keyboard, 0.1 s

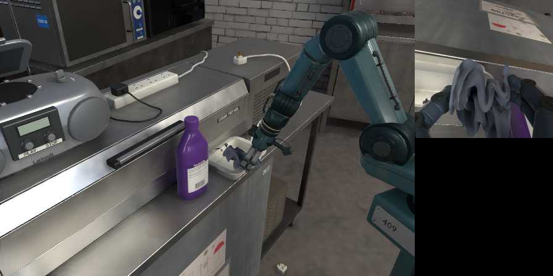R 125 581 820, -35 93 14, -38 -1 -92, 56, tips 0 -38 121, 10 32 124, -10 33 123. Camera 670, 0 52 85, 100 0 0

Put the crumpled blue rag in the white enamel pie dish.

> a3 f1 w22 x15
